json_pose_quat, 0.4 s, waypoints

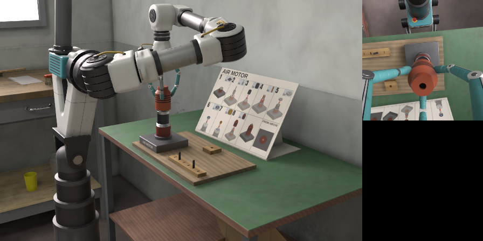R 369 -8 1036, 0 0 -100, 58 81 0, 54, tips 0 -33 199, 29 17 199, -29 17 199. Camera -433 -1378 1424, 52 80 -30, 84 -54 0
{"arm": {"position": [0.369, -0.008, 1.036], "rotation": [0.001, 0.306, 0.952, 0.002], "gripper": 0.054, "thumb": [0.000, -0.033, 0.199], "index": [0.029, 0.017, 0.199], "middle": [-0.029, 0.017, 0.199]}}

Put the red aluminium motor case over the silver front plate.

{"arm": {"position": [0.370, -0.008, 1.000], "gripper": 0.039, "thumb": [0.000, -0.018, 0.196], "index": [0.009, 0.004, 0.193], "middle": [-0.009, 0.004, 0.193]}}
